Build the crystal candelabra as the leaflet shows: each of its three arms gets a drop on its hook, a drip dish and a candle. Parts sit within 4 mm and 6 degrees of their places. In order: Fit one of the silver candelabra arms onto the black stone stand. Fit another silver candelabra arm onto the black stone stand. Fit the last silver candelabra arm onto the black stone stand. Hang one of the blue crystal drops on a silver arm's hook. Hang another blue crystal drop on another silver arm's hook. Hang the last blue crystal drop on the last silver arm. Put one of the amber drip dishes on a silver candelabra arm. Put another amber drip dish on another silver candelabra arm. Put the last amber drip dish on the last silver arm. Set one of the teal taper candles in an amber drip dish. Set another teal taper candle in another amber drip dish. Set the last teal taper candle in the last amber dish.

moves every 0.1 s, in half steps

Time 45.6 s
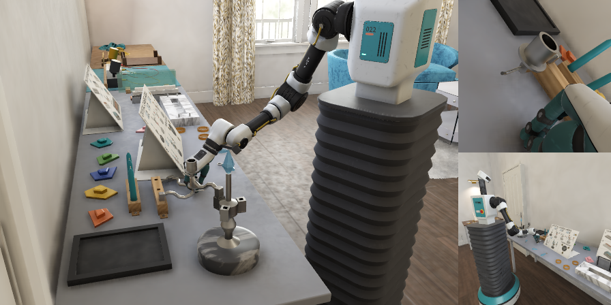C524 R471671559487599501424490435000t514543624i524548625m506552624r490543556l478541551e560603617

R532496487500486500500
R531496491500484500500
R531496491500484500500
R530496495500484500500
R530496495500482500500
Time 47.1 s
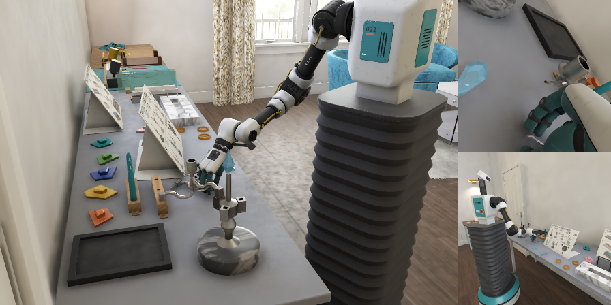C524 R484671556488599497444490418020t514529624i523564626m506563625r490541560l478540555e563600624

Rm501501500r500500504l500500503
Rr500500502l500500502
Rr500500502
hold
Rr500500502l501500501
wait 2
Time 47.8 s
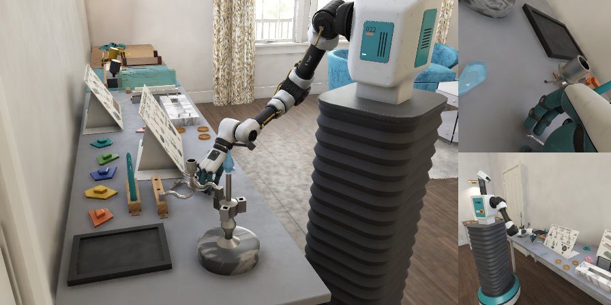C524 R484671557488599497444490418020t515529624i524564625m507564625r490541566l479540559e563600624

R500468498t500489500i500511500m500511500l500499501
R500440500500502500500
R503430506500506500500
R506444513497514496500
R509462519495524493500
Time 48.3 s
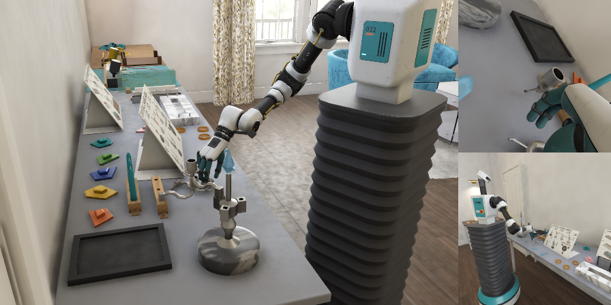C524 R485660558488599497440490420041t515519624i524575625m507575625r490541566l479539560e561593632

R512478522492534491500
R512488522490538491500
R509490519487538492500
R504492512485538494500
R499494506485538494500
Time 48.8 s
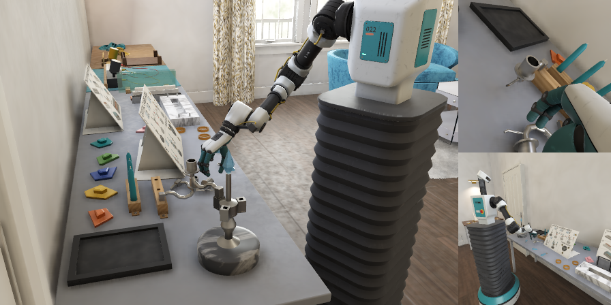C524 R487656563493599490419488443041t515519624i524575625m507575625r490541566l479539560e563589638

R494496501485538494500
R489498498485538496500
R487498494483538497500
R485500492483538497500
R485500494483538497500
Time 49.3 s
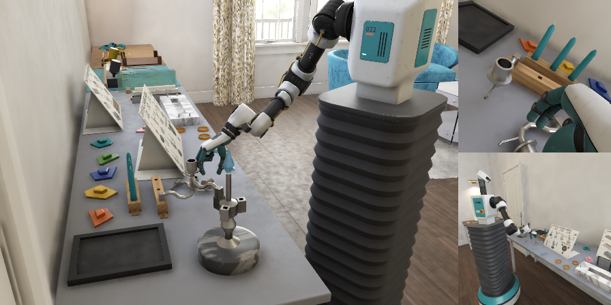C524 R484656562491597477404486477041t515519624i524575625m507575625r490541566l479539560e567593634

R485500494484538499500
R485500496484536499500
R488500500482536499500
R490500504482536499500
R495498507482538501500
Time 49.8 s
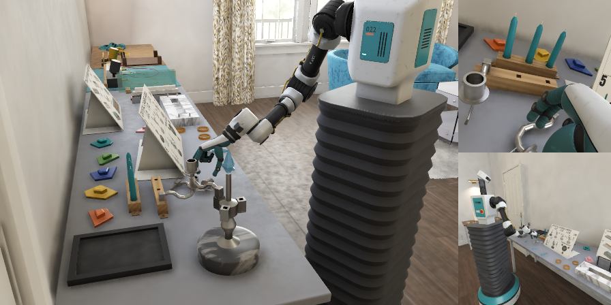C524 R481657563484593467401486510041t515519624i524575625m507575625r490541566l479539560e571598629

R497498509480536503500
R500498510480536503500
R502498512480534503500
R502498512478536504500
R504500512478534504500
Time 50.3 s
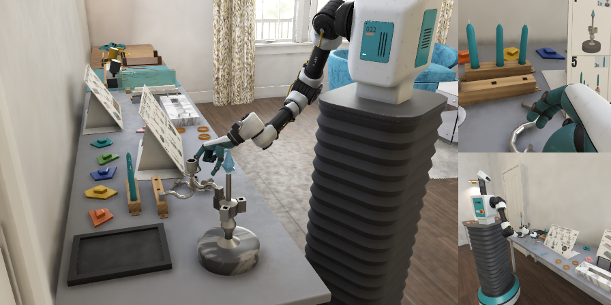C524 R480656565469585458410488541041t515519624i524575625m507575625r490541566l479539560e575600627

R506500511476534504500
R508500509477534506500
R510502509477534506500
R509504507477532506500
R509504505477530506500
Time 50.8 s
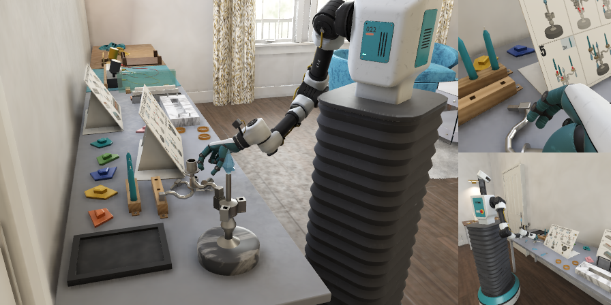C524 R482657568453574452425496566041t515519624i524575625m507575625r490541566l479539560e581602624

R509506505479528506500
R509510503485522505500
R506506501490512504500
hold
hold
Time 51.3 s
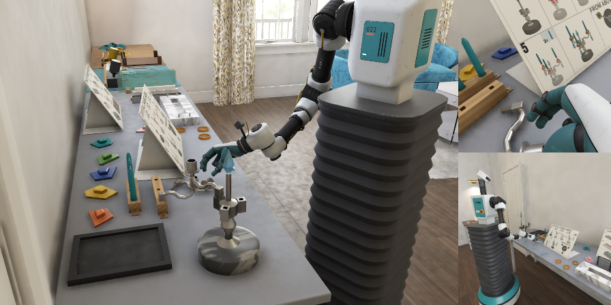C524 R483658569445568452434501575041t515519624i524575625m507575625r490541566l479539560e584604621

hold
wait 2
R499512496
R499526494
R501538494
R501540494
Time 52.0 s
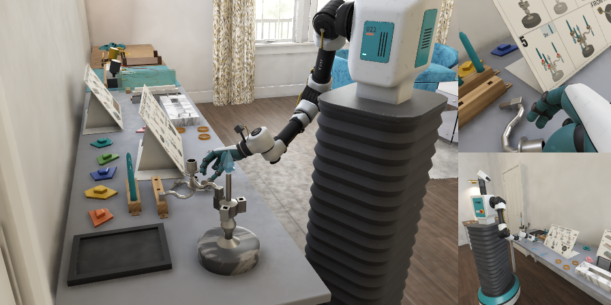C524 R482662569445568452434500575041t515519624i524575625m507575625r490541566l479539560e584605619

R501538496
R500530498t500505500i500496500m500495500
R500520498
R500512498t500505500m500495500
Rt500504500i500496500m500495500
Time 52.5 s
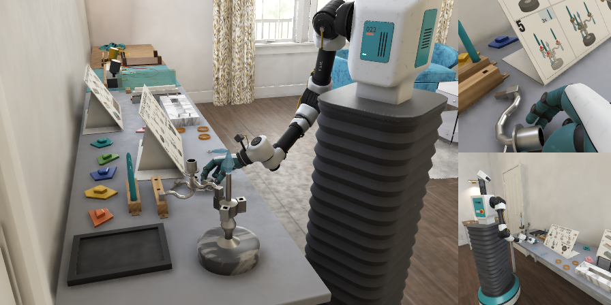C524 R483670568445568452434500575033t515523624i524571625m507570625r490541566l479539560e583607616

Rm500495500
Rt500503500i500496500m500495500
Rt500503500i500496500m499500500
Rt500499500
Ri500496500
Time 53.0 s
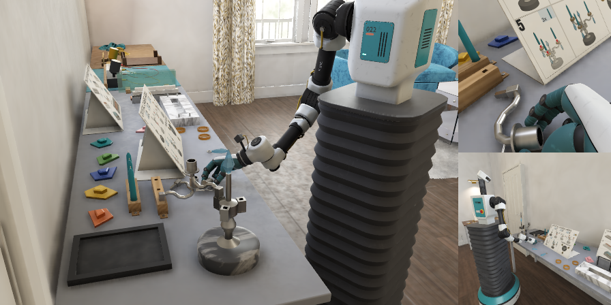C524 R483670568445568452434500575027t515525624i524566625m506568626r490541566l479539560e583607616

Ri500496500
Rt500502500i500501500m501499500
Rt501511498i499497499m501495498r500500498l500501499
Rt502518496i498494498m500492497r500500497l501500497
Rt501515496i499494498
Rt502515496i499493498m499492497r500500497l501500497
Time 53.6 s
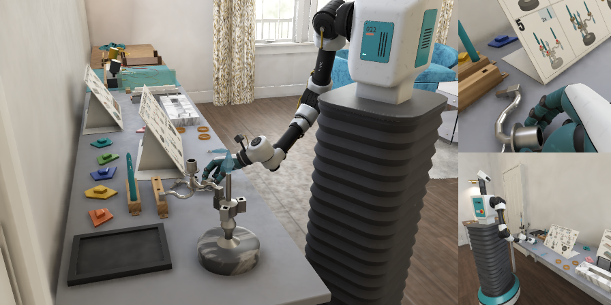C524 R483670568445568452434500575023t515527624i523565625m506566625r491540564l479539557e583607616

Rt502516496i499492498r499500497l501500497
Rt502518495i499491498m500491497
Rr500500497l500500498
Rt502519494i499490497m500491497l500500498
Rt502520494m500491497r500501497l500500498
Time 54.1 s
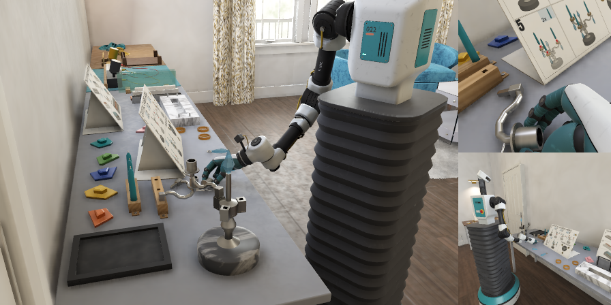C524 R483670568445568452434500575022t515527624i524564625m506565625r490540560l479539554e583607616

Ri498490497r500501497l500501498
Rt503521494
Rm500490496r500501498
R500494498t503522493i498489497l500501499
R500478498r499501499
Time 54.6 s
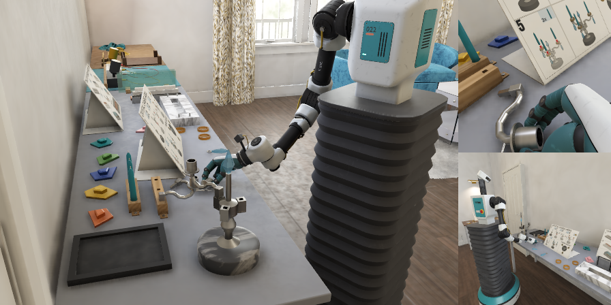C524 R482670568445568452434500575022t515527624i524564625m507565625r490542557l479540552e583607616

R500460498t503523492r499501499l500501499
R500448498m499489496
R500446498t503523492i499487496l500501500
R502446498t503523492i498486495r500501500
R502446498
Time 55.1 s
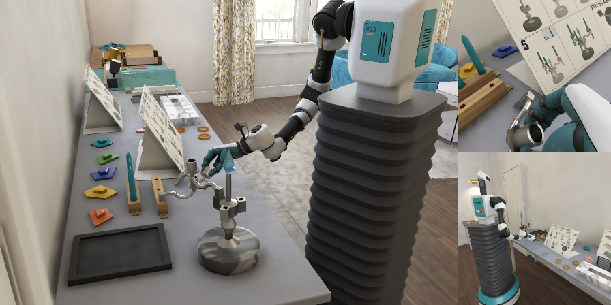C524 R483659568445568452434501575020t515529624i524565626m506562624r490543556l478542551e584604621

R499442496
R497438494502500500500i498485495m500494498
R494426487510496500500
R489410480520492501500
R484400474530488499500
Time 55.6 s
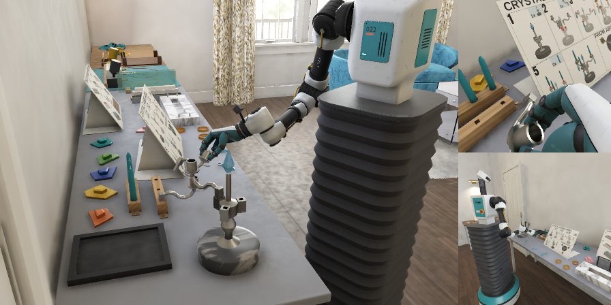C524 R481641566447573456432495573019t516529624i524566626m506562624r490543556l478542551e581602625

R479394469536486498500
R479390469538484498500
R481386471538484496500t501522493
R484384474536482496500
R486388476536482496500
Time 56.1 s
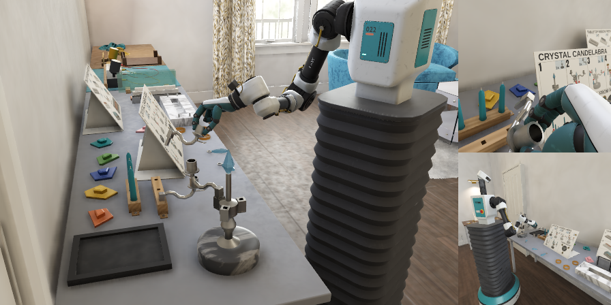C524 R477614561455585473422477558019t514529624i524565626m506562624r490543556l478542551e568604619

R491402481532484497500
R493420485526488496500
R496450490516492497500
hold
hold
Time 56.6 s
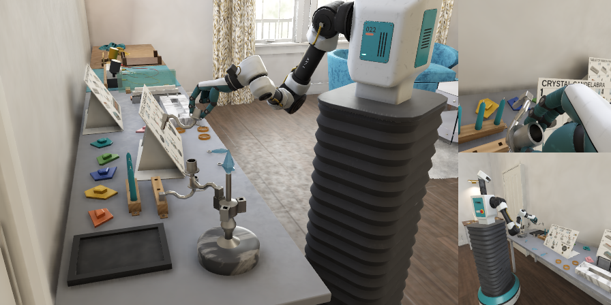C524 R475602559459590483417471548019t514529624i524565626m506562625r490543556l478542551e557604613

hold
hold
R501498496500500502500
hold
hold
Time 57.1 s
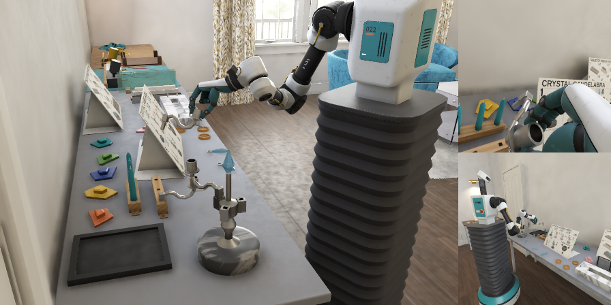C524 R475602559458589483417470548019t514529624i524565626m506562625r490543556l478542551e558604612

Rt504522492i497484494
hold
hold
R503498495 B499502501
B498509504
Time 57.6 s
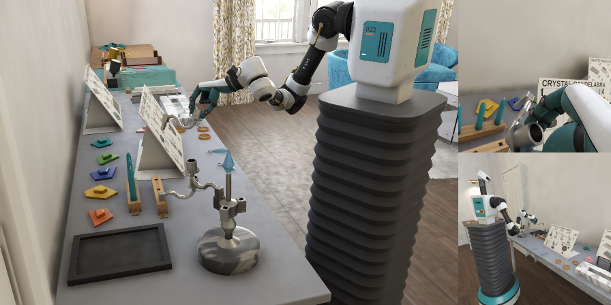C524 R476602559458589483417470548019t515529624i524566625m506562625r490543556l478542551e558605612

R503496495 B497519509
B495529515
B492539520
B490547524
B489552526
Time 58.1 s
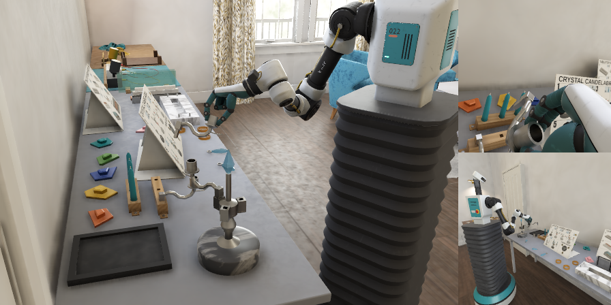C524 R491602539459589481414470542019t515529624i524566625m506562625r490543556l478542551e570606599

B488556529
B488558530
B488558530
B488557529
B489554527
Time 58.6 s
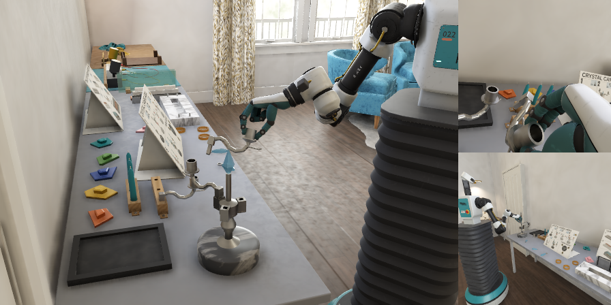C524 R519602511462589477410470533019t515529624i524566625m506562625r490543556l478542551e589605579

B490549525
Rt502521493i498483494 B491543522
B493534518
B495525513
B497514507
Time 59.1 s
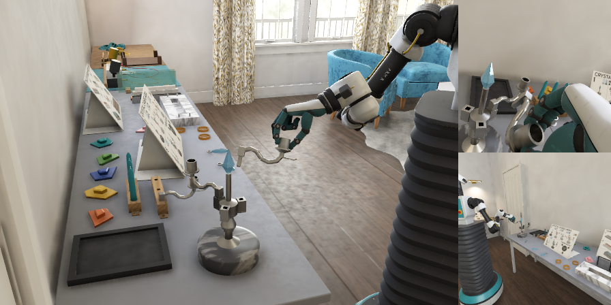C524 R537602495463589474409470528019t514529624i525565625m506562625r490543556l478542551e604604567

hold
hold
hold
hold
hold
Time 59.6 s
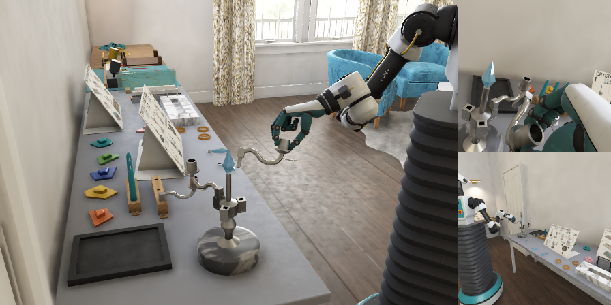C524 R537602495464589474408471527019t514529624i525565625m506562625r490543556l478542551e606604566

hold
hold
hold
Rt504521493m500494498
hold
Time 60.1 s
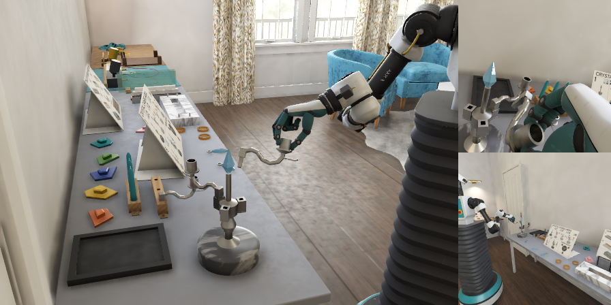C524 R538602495463589474408470527019t514529624i525565625m506562625r490543556l478542551e606605566

hold
R505496492508494499500
R507496488514486497500
R505500484520480495500
R505502484524478496500
